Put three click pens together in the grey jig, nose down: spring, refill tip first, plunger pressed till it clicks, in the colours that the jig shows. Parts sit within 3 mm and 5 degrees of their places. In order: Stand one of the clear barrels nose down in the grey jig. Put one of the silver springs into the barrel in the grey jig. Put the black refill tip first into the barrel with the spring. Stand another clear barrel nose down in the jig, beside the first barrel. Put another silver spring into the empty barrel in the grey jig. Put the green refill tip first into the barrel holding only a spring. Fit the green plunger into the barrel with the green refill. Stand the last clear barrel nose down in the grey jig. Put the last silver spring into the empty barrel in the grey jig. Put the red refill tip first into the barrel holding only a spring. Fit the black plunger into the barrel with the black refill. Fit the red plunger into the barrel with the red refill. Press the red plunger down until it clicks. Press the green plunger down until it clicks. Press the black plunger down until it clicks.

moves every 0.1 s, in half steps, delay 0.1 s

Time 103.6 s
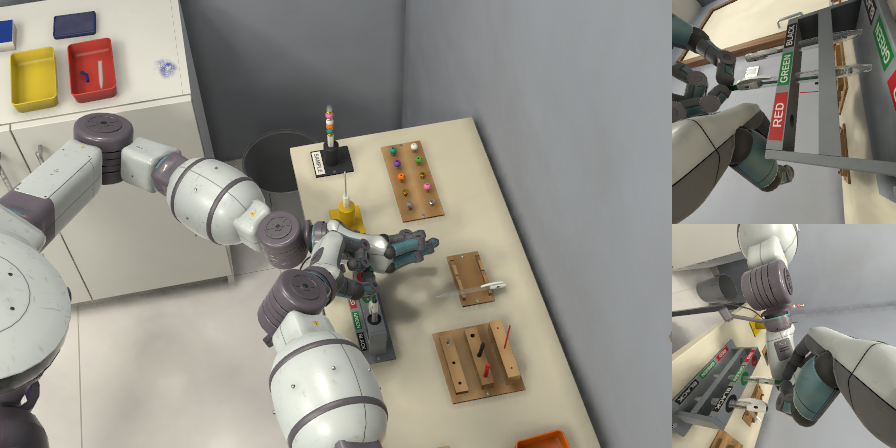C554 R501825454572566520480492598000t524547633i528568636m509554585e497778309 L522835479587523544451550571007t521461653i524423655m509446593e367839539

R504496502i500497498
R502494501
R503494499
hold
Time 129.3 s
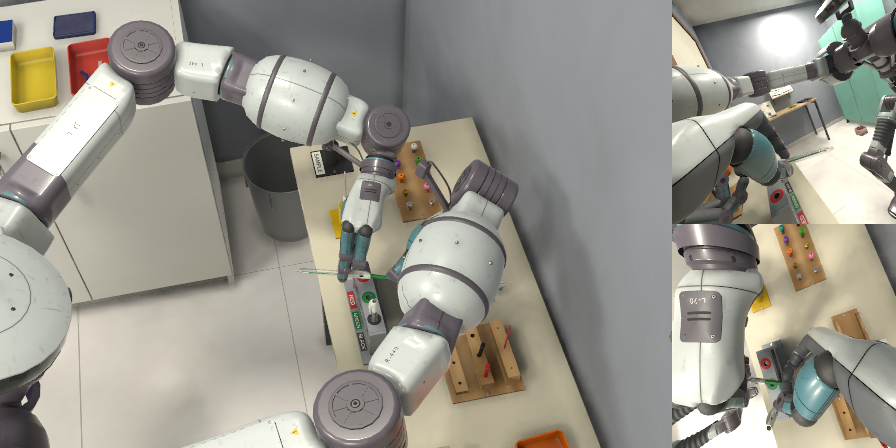C554 R508835457432552449518580558000t524546634i527568636m509554585e494782367 L488832462476583450500552585000t521455654i525430655m509446586e400779536

R502498501501498498500
R501498503499498497500
R499498502499498497500t500503499
R499500502499498497500
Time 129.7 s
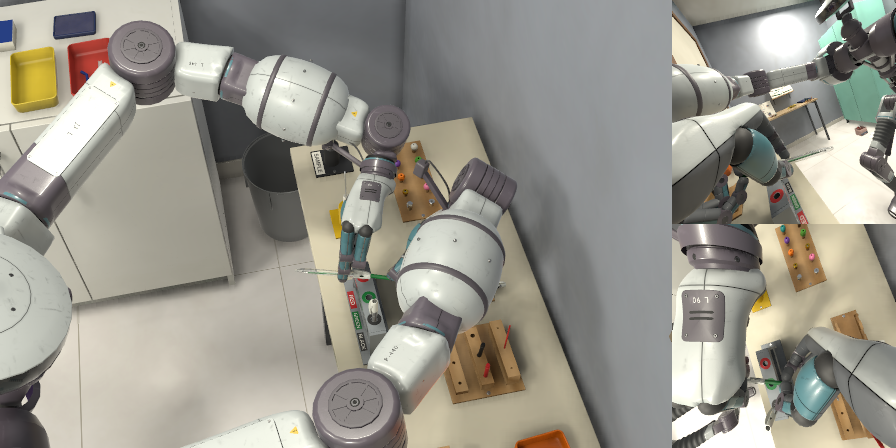C554 R508835457433553448518579558000t524546634i527568636m509554584e494782368 L488832462476583450500552585000t521455654i525430655m509446586e400779536

R500500500499498497500
R500500500499498497500
R499498502
R497498501501498498500
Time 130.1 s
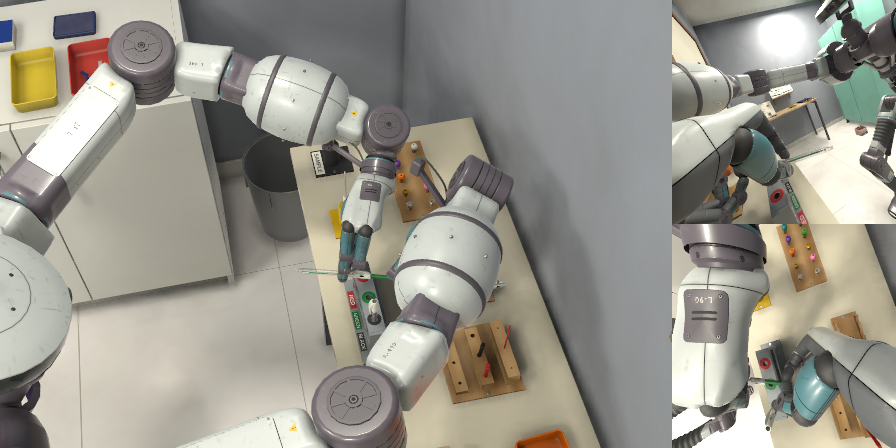C554 R508835457435554447519579558000t524546634i527568636m509554584e494781368 L488832462476583450500552585000t521455654i525430655m509446586e400779536

R496500500
R496500500
R496500500
R497500501
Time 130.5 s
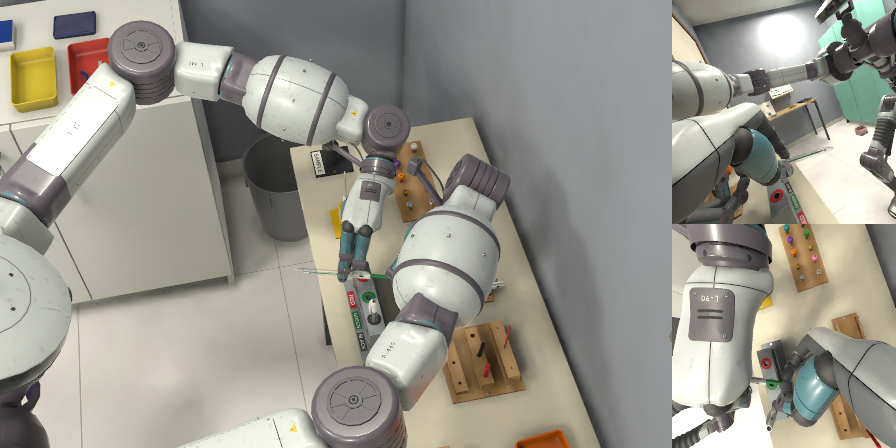C554 R507835458436555446519579558000t524546634i527568636m509554584e494781368 L488832462476583450500552585000t521455654i525430655m509446586e400779536

R497500501
R497500501
Re499492502
R498500499
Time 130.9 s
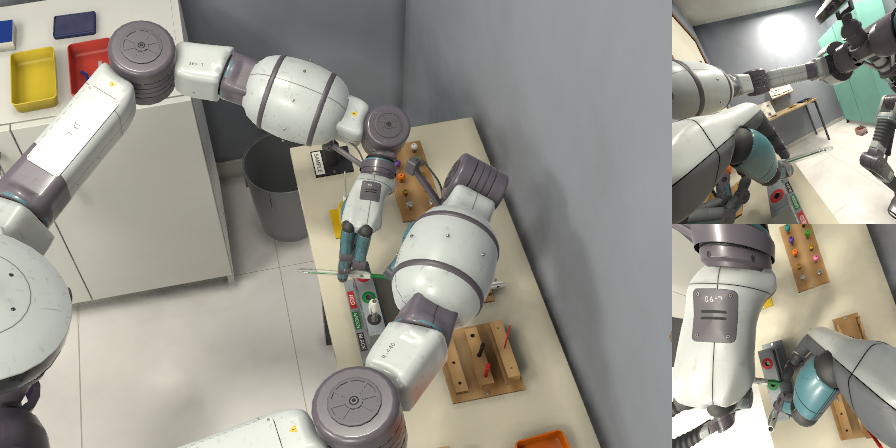C554 R507835458436555446519579558000t524546634i527568636m509554584e494780368 L488832462476583450500552585000t521455654i525430655m509446586e400779536

hold
hold
hold
R499500502
R497500501
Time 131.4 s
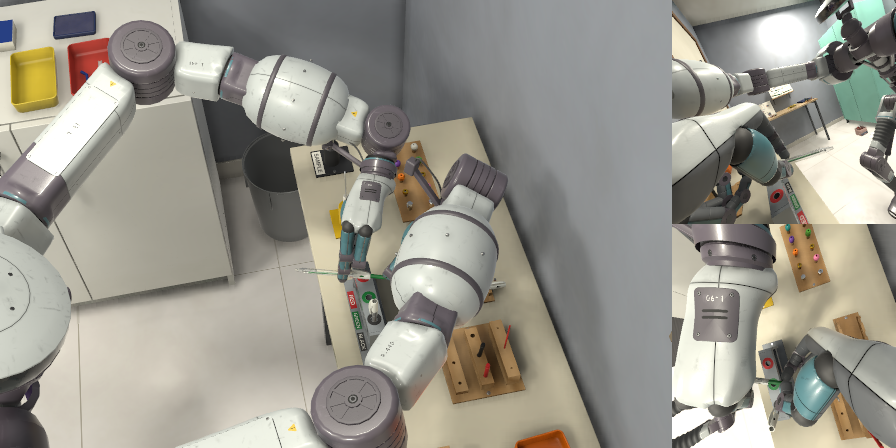C554 R507835458436555446519579558000t524546634i527568636m509554584e494780367 L488832462476583450500552585000t521455654i525430655m509446586e400779536

R495500502
hold
R495500502
R493500501
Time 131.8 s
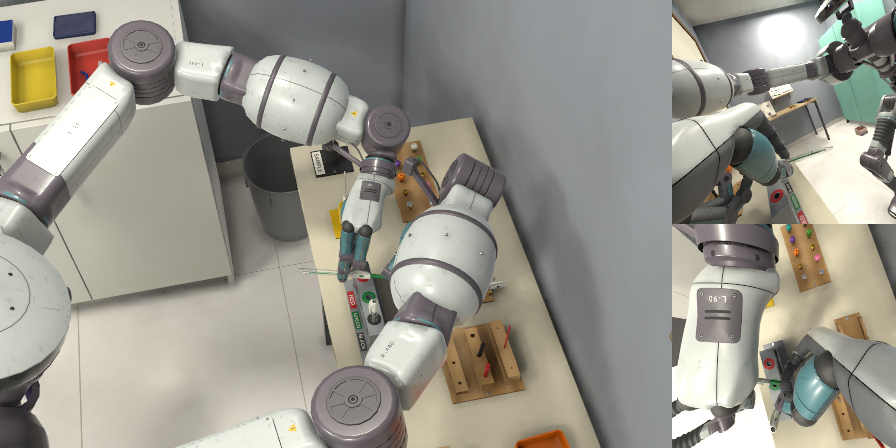C554 R506835458436555446519579558000t524546634i527568636m509554584e494780367 L488832462476583450500552585000t521456654i525430655m509446586e400778536

R491500500
R493500501
R493500501
R493502501
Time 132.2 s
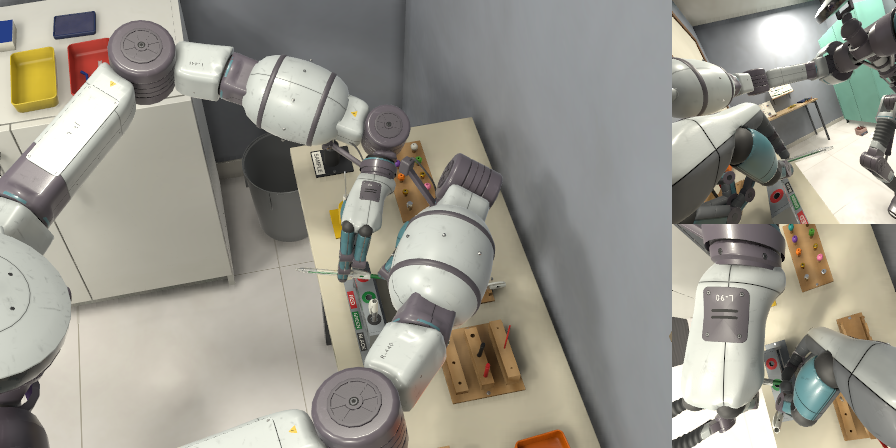C554 R504835458436555446519579558000t524546634i527568636m509554584e494780367 L488832462476583450500552585000t521455654i525430655m509446586e400778536

R493500501500502500500
R496500500
R498498499500504500500
R499500497499506497500
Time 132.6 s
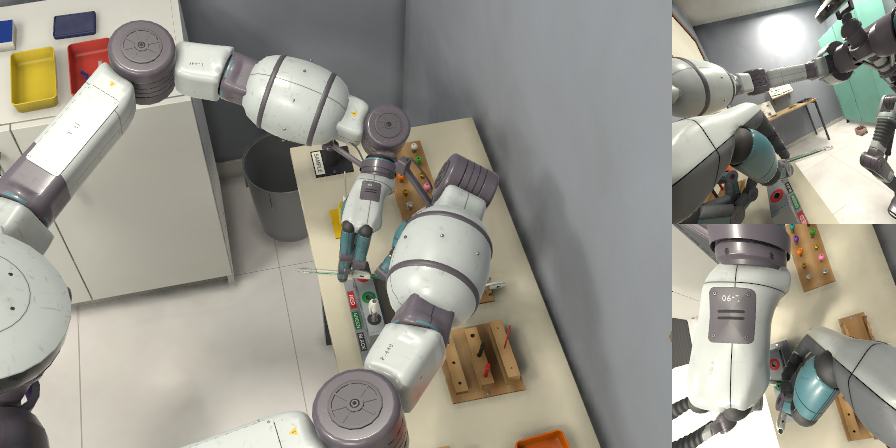C554 R503835458436555447519579558000t524546634i527568636m509554584e494780366 L488832462476583450500552585000t521456654i525430655m509446586e400778536

R499500497499506497500
R499498497499506497500
R501500498501504498500
R501500498501506498500
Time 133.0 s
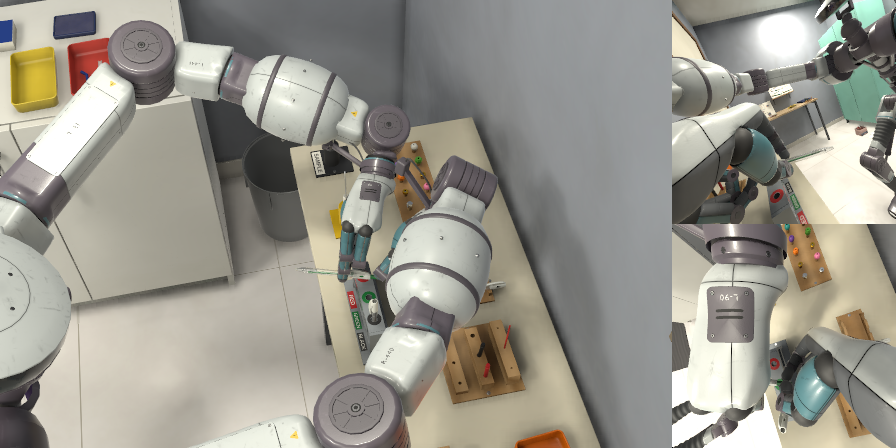C554 R503835458434556449523579557000t524546634i527568636m509554584e495779363 L488832462476583450500552585000t521455654i525430655m509446586e400778536

R499500497499506497500
R499498497499506497500
R498498499499504497500
R501498498501504498500
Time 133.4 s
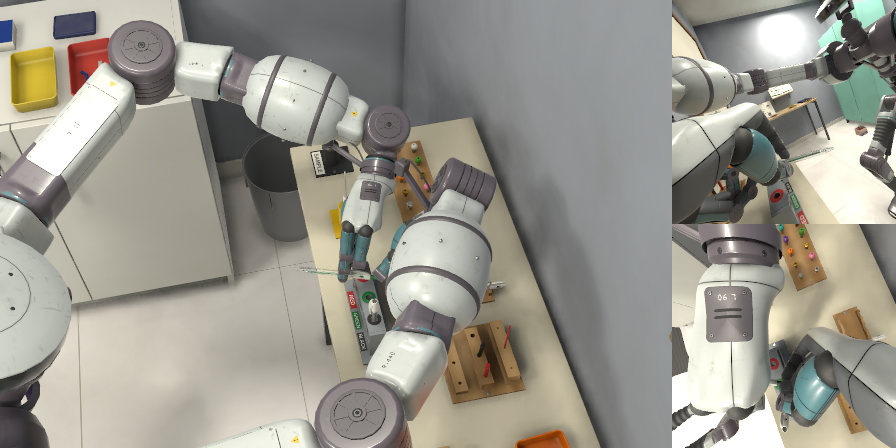C554 R503835457433557452527579556000t524546634i527568636m509554584e495778362 L488832462476583450500552585000t521455654i525430655m509446586e400779536

R503500499501504498500
R504500497501504498500
R503500499
R504498497498502499500
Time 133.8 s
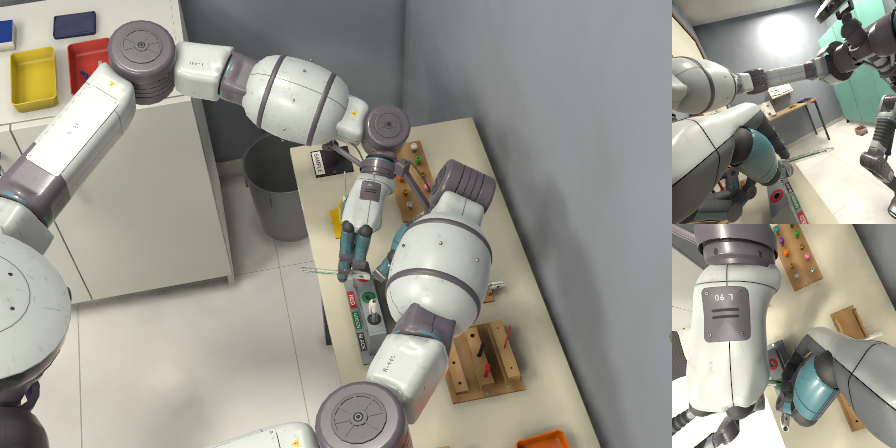C554 R503835457433558454529578555000t524546634i527568636m509554584e495778361 L488832462476583450500552585000t521455654i525430655m509446586e400779536

R503500499
R504500500500502500500
R504500500
hold
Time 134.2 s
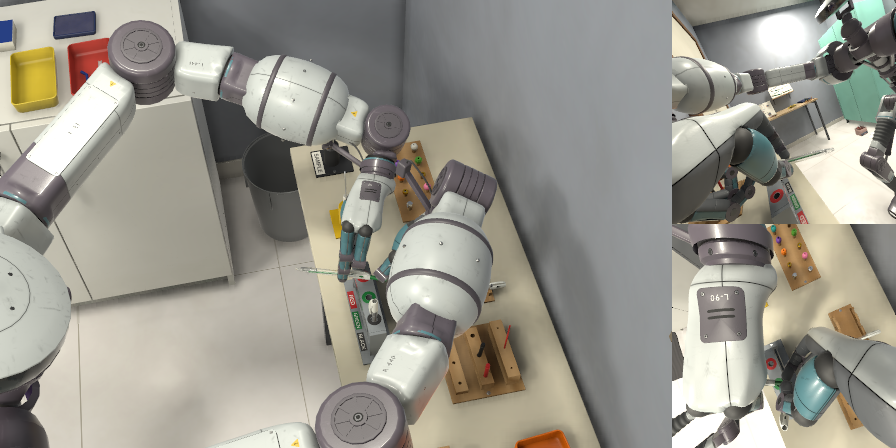C554 R504835457433558454530578555000t524546634i527568636m509554584e496778360 L488832462477583450500552585000t521455654i525430655m509446586e400778536

R501500498
hold
hold
hold
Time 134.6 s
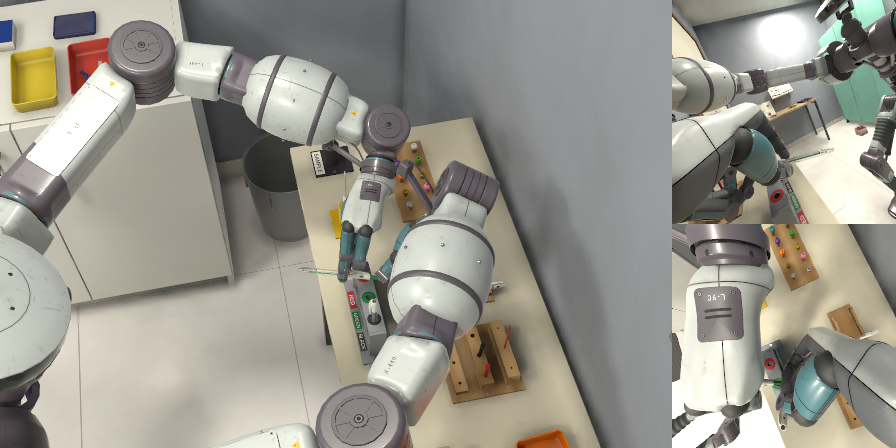C554 R504835457432558454530578555000t524546634i527568636m509554584e496778360 L488832462476583450500552585000t521455654i525430655m509446586e400778536

R502500501500498500500t501504498i501495497m500501499 Lt502492497i501508498m500500499
R501500503500496500500t501505497i501494496m500501497 Lt502489496i501510497m500500497
R498500504499494502500t501506497 Lm500500496
R498502504501492503500m500501497 Lt500494498i501507497m500500496
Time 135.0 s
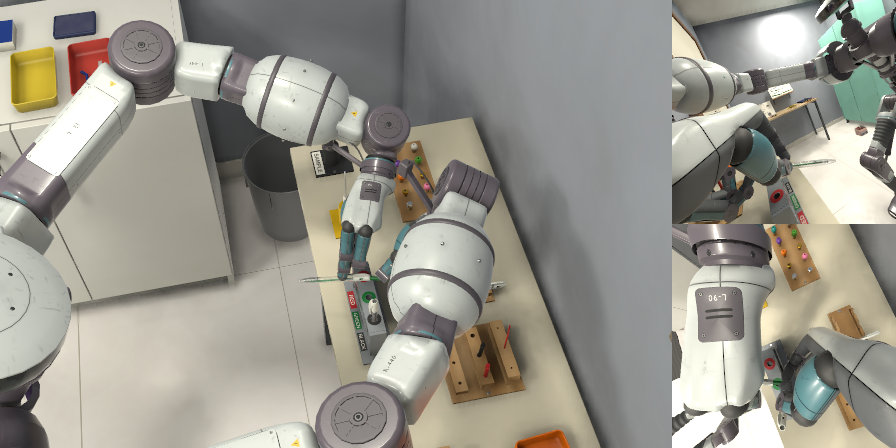C554 R504835457433557453528578555000t524547633i527568636m509555581e495778361 L488832462476583450500552585000t523449651i525436654m509446583e400778536

R499502502501492503500 Li501505498m500499497
R499502502501492503500e497496514 Lt500498500i501504499m500499497
R499500502500492504500 Lt500503502i500497502m500500512
Lt500500502i499499502
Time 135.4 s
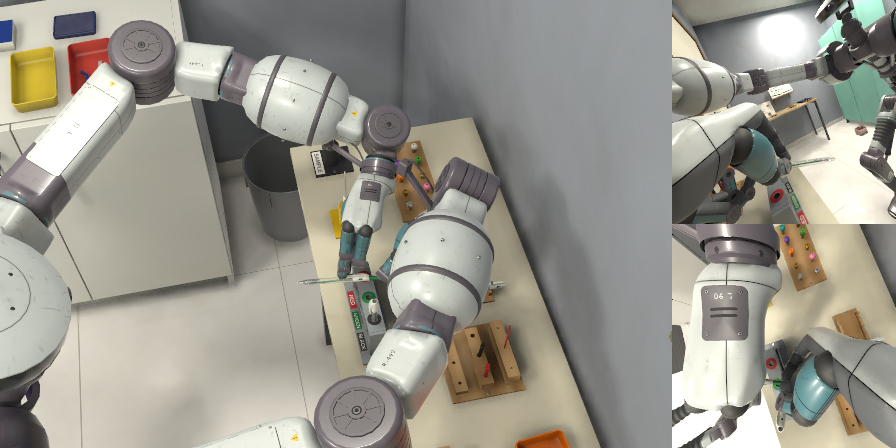C554 R504835457435557450524579557000t524547633i527568636m509556580e495779363 L488832462476583450500552585000t521449652i526437654m509445580e400778536

hold
Lt501498499i500503499
Lt501494498i501507498m500500498
Lm500501496
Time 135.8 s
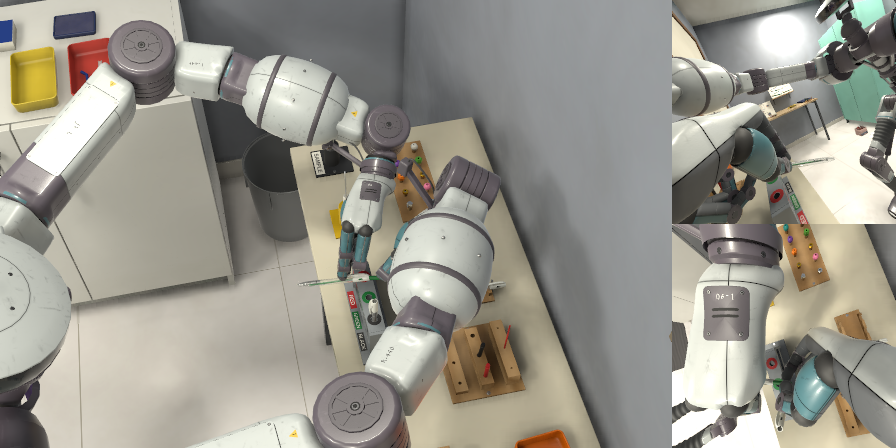C554 R504835457435556449522579557000t524547633i527568636m509556580e495779364 L488832462476583450500552585000t522449653i525436655m509445593e400778536

Lt500497499i500504499
Lt501496499i501505499m500500496
Li501504499m500500496
Lt501493498i501506498
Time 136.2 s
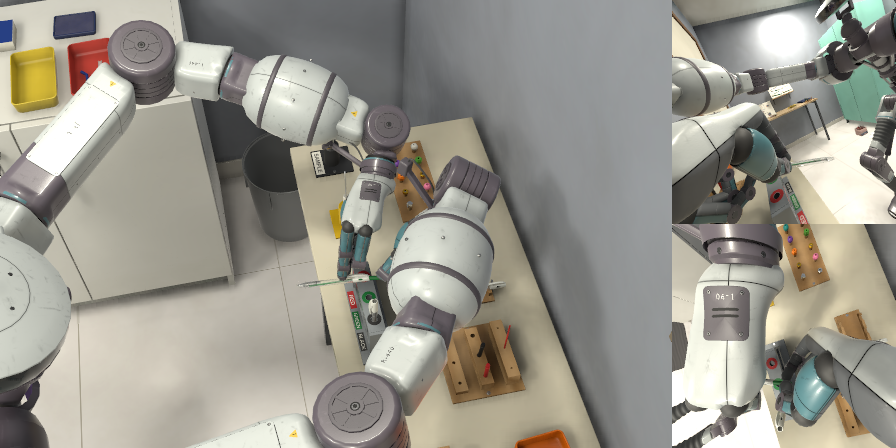C554 R504835457435556449522579557000t524547633i527568636m509556580e495779364 L488832462476583450500552585000t521450653i525435655m509446587e400778536

Lt501491497i501508497m500500496
Li501509497m500500496
Lt502493498i501506498m500500496
Lt502495499i501505499m500500499
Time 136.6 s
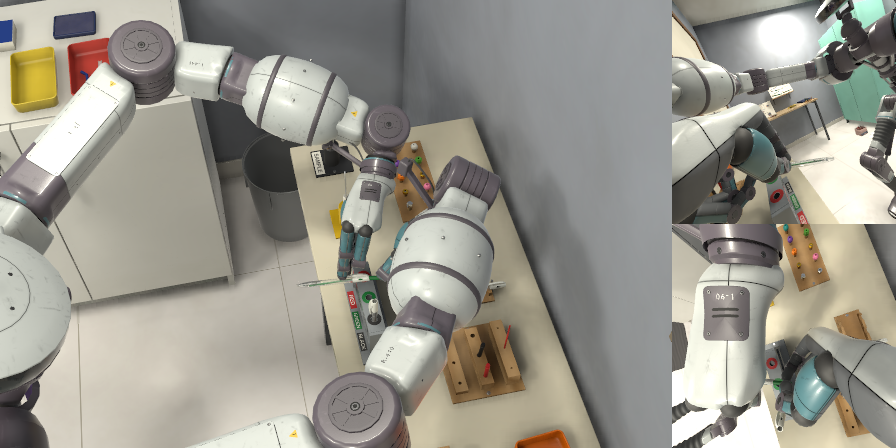C554 R504835457435556449522579557000t524547633i527568636m509556580e495779364 L488832462476583450500552585000t520449653i525436655m509446582e400778536

Lt502501500i500499500m500500504
Lt501508500i498489501m500500508
Lt502510500i498487501m500501509
Li498489500m500499507
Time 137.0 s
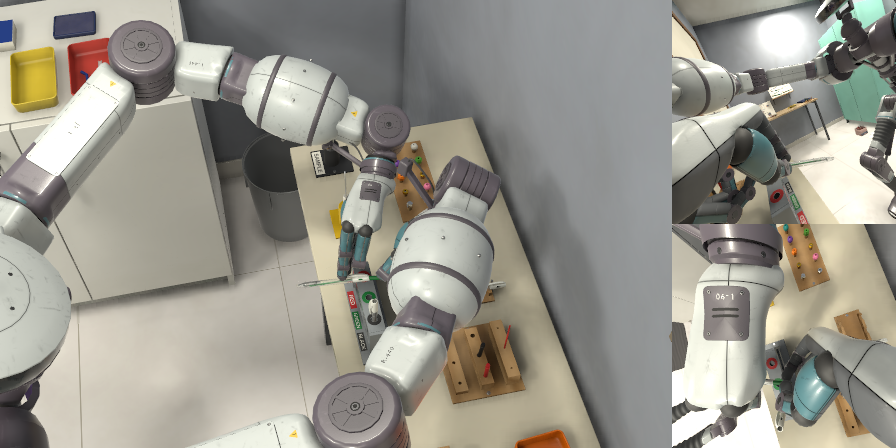C554 R504835457435556449522579557000t524547633i527568636m509556580e495779364 L488832462476583450500552585000t521456653i524429657m509447589e400778536

Li499491500
Li500497499
hold
hold
hold
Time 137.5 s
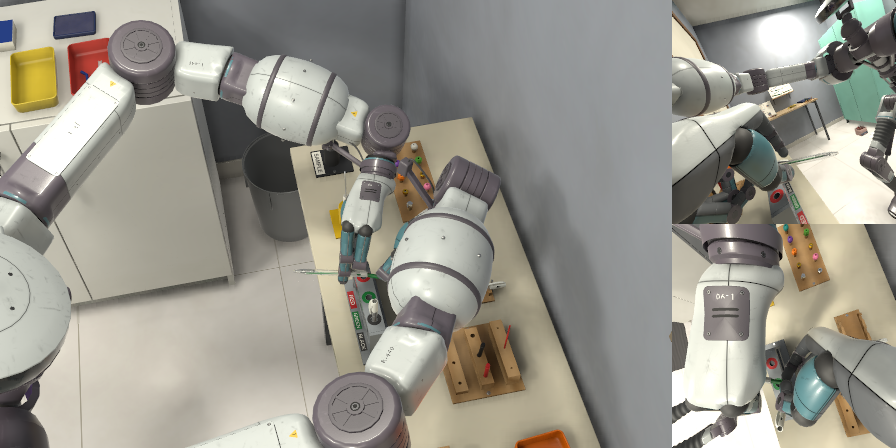C554 R504835457435556449522579557000t524547633i527568636m509556580e495779364 L488832462476583450500552585006t522460653i524423655m509445593e400778536

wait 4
L500502500
L499504497
L500508496
L499512493
L499514493
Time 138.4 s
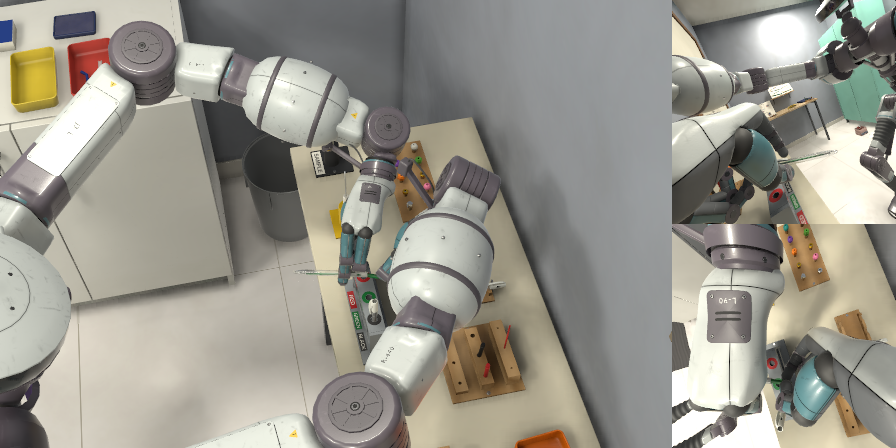C554 R504835457435556449522579557000t524547633i527568636m509556580e495779364 L488834462476583450500552585006t522460653i524423655m509445593e401779536

L501512494
L502508496
L501504498
hold
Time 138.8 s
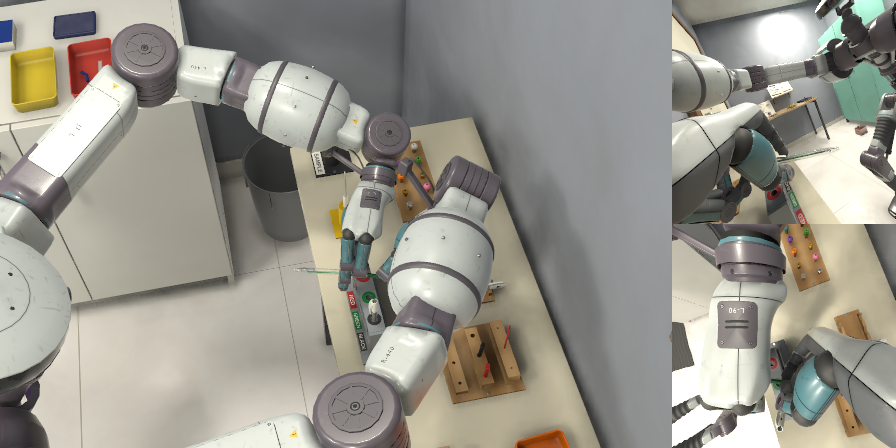C554 R504835457435556449522579557000t524547633i527568636m509556580e495779364 L488836461476583450500552585006t522460653i524423655m509445593e401780535

hold
L500498504
L498496508
L498494512
L496492512
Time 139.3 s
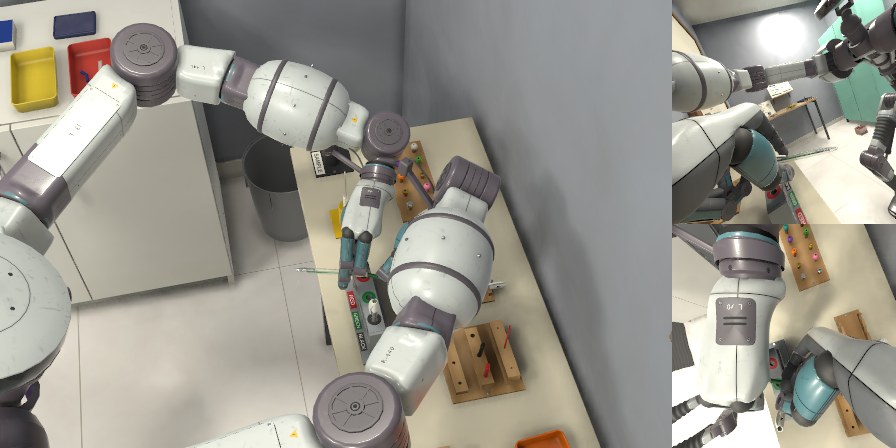C554 R504835457435556449522579557000t524547633i527568636m509556580e495779364 L488835462477583450500552585006t522460653i524423655m509445593e401780536

L497490510
L499492506
hold
hold
